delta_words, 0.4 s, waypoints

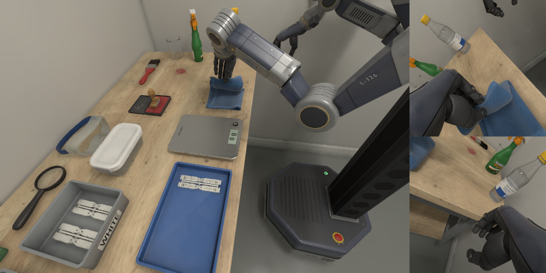R 291 414 799, 0 100 0, -88 0 47, 30, tips 15 24 124, 21 70 126, 4 69 125, -13 70 122, -28 72 109. L 44 387 631, -13 99 3, -25 0 -97, 2, tips 14 -33 125, 21 -50 125, 3 -49 126, -12 -47 121, -28 -49 109. Camera 1332, -7 74 67, 99 10 0

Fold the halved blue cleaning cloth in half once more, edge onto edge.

R right 0 open 1t500500500l500500500 L left 4 down 44 near 18 tipaway 1 tipleft 1 close 2t502479493i499512496m501507496r500499500l500500500
